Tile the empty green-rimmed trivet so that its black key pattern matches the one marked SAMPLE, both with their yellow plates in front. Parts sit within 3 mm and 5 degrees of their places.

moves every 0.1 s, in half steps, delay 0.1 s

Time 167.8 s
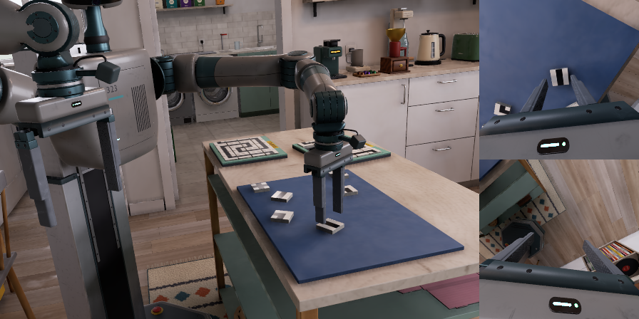C518 R435564406500600500455500411128e354493397 L546616486500600501428501431060e543539569

hold
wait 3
L504504501
L506504502
hold
hold
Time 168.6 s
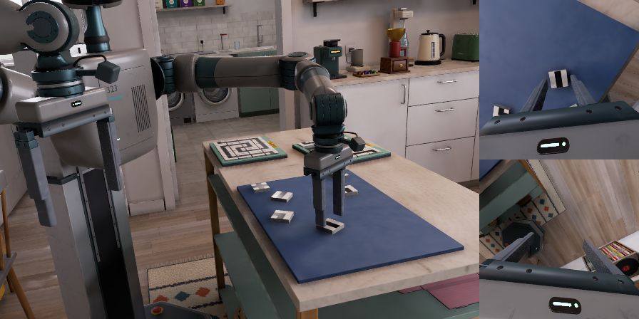C518 R435564406500600500455500411128e354493397 L546617486501600500428501431060e542540568

hold
hold
L503516499499502502500
L502526501
L502530501501502503500
L503524502
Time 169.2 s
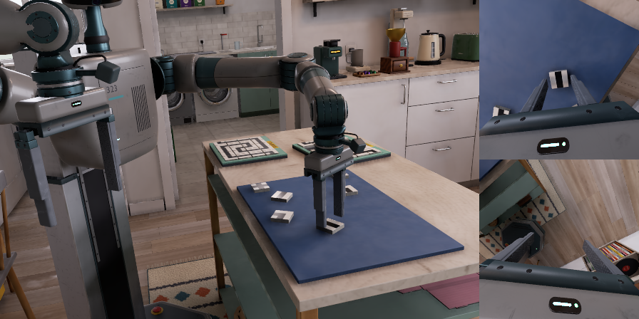C518 R435564406500600500455500411128e354493397 L546619486501600500427500431060e542541569

L503516499
hold
hold
L503504499500500500460
L503504499499500502460
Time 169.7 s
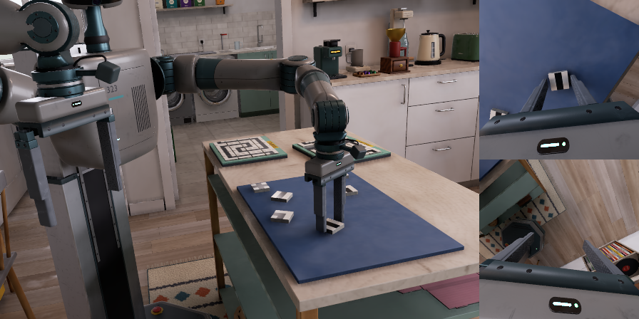C518 R435564406500600500455500411128e354493397 L546621486500600500427500432060e542542568

L503504499499500502460
L504504501500500500490
L504502501500500500490
L504488501500500500490
L503474502
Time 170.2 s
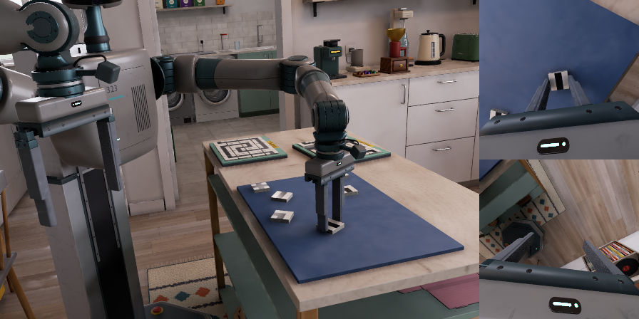C518 R435564406500600500455500411128e354493397 L547621486500600500427500432047e542542568

L508462517500502500500
L513460538500504500500
L523466566500506500500
L531474593499508502500
L537486617501508503500e518470620
